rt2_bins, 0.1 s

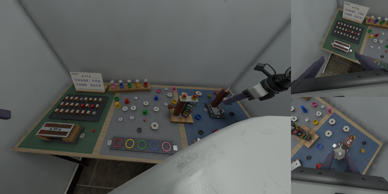R 259 -610 942, 37 0 -93, 1 -100 0, 43. L 428 320 1138, 37 0 -93, 0 -100 0, 128. Base. Head -25 48. Camera 141 -34 1361, 61 -28 -74, -42 -91 0

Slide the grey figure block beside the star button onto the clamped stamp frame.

0 128 128 106 128 128 128 189 128 128 128 128 128 128 0 128 128 128 128 128
